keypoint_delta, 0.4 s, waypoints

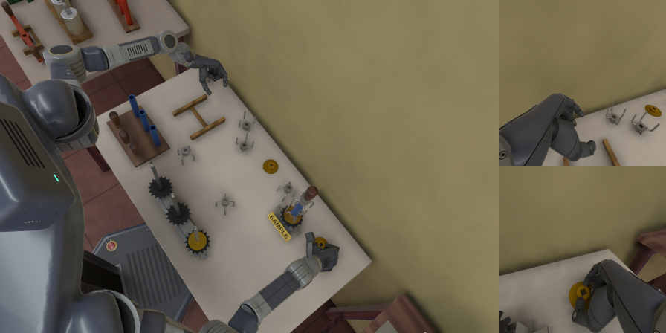R 367 1204 225, 3 84 54, 100 0 -6, 11, tips 18 27 107, 18 64 108, 7 43 69, -10 40 61, -21 40 55. L -6 1073 746, 32 82 -47, -83 0 -56, 32, tips 15 -14 125, 15 -80 125, 6 -44 75, -10 -40 66, -22 -39 59. Base. Camera 1946, 9 92 38, 99 -10 0

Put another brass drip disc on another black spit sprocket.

R500483500510499499488499500t500508497i501490496m500500496r500501496l500501497 L500500500497500497504500502t500499500i500500500m500500500r500500500l500500500 B500500500
